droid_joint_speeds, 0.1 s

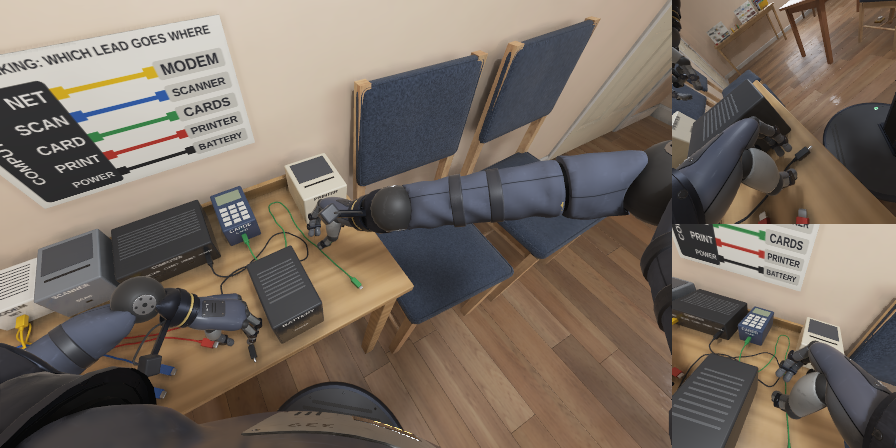R joints 88 20 -115 105 43 -31 90, 451 99 161, -22 35 -91, 84 54 0, 20, tips 15 29 124, 24 64 125, 7 65 126, -10 40 66, -21 39 60. L joints -35 51 0 127 -108 59 134, 246 236 49, -13 -5 -99, -41 91 0, 25, tips 15 -26 125, 23 -66 125, 7 -67 125, -10 -40 66, -21 -39 60. Torso joints 744. Base. Head 9 54. Camera 123 11 685, 57 9 -81, 15 -99 0

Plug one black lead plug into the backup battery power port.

[0.00, -0.02, -0.01, -0.03, 0.02, 0.02, -0.01, 0.79, 0.000, 0.000, 0.000, 0.000, 0.000, 0.000, 0.000, 0.000, 0.000, 0.000, 0.000, 0.000, 0.000, 0.000, 0.000, -0.15, -0.33, -0.09, -0.04, -0.46, -0.23, 0.29, 0.73, 0.000, 0.000, 0.000, 0.000, 0.000, 0.000, 0.000, 0.000, 0.000, 0.000, 0.000, 0.000, 0.000, 0.000, 0.000, 0.000, 0.000, 0.000, 0.00, 0.00, 0.00]
